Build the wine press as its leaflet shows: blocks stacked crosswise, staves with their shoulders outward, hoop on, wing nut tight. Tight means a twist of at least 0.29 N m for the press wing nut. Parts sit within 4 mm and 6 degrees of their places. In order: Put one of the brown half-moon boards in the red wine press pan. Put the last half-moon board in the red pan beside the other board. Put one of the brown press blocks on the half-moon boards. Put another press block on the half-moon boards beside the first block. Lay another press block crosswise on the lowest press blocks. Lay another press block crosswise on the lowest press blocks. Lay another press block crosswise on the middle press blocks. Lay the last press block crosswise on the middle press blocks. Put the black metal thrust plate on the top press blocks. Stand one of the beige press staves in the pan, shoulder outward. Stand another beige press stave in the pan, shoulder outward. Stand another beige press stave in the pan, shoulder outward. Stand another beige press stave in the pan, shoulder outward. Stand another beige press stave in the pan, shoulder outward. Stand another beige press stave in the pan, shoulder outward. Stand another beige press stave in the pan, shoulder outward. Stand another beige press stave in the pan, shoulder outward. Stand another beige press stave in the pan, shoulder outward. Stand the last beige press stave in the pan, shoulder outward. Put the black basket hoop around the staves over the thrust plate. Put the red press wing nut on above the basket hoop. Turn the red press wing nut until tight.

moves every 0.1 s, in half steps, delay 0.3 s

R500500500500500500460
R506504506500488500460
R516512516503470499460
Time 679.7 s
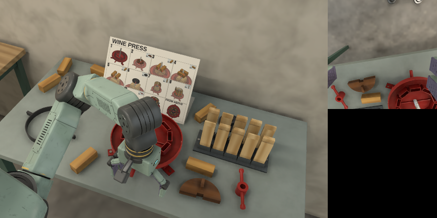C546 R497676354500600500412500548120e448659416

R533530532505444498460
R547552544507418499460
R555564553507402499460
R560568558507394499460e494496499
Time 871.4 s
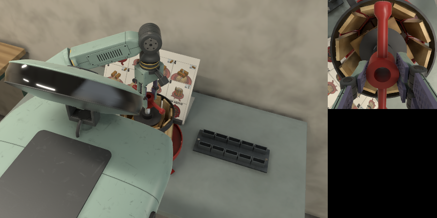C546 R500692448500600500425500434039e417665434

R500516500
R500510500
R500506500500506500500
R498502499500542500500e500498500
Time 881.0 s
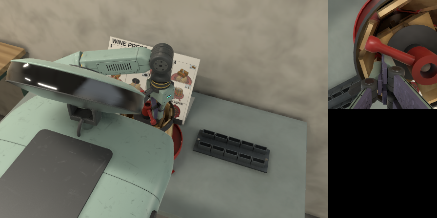C546 R510702438502600501435500576000e422666438

R508476511
R511444517
R508418514499498502540e528458495
R502410492499498502540e519454485
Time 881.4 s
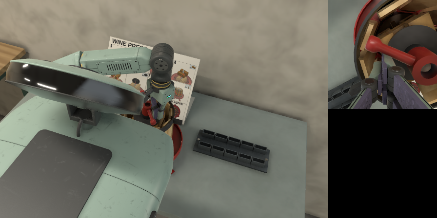C546 R510701438501600500435501576000e422665438

R492412468499500502540e512456477
R485430457500500500540e502468476
R485452460500500500540e497478480
R491476475499500502540
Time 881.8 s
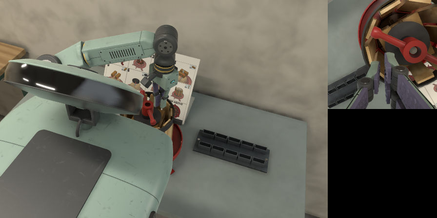C546 R511685438500600499434500575010e426658437

R497492489499500502538
hold
hold
hold
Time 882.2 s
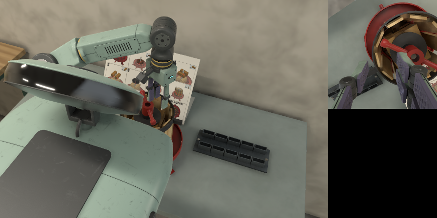C546 R509677431500600500434500575045e427653433

hold
hold
hold
hold
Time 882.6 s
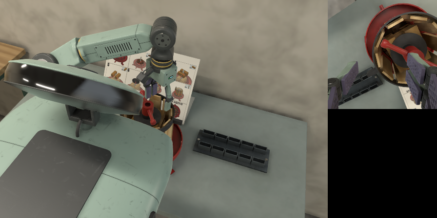C546 R509677431500600500434500575070e427653433

hold
hold
hold
hold
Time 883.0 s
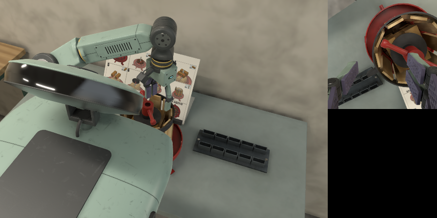C546 R509677431500600499434500575069e427653433

hold
hold
hold
hold
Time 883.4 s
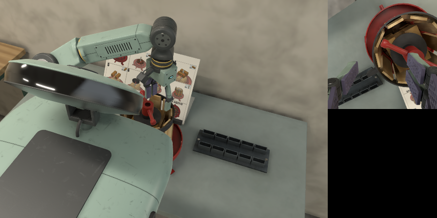C546 R509677431500600499434500575069e427653433

done
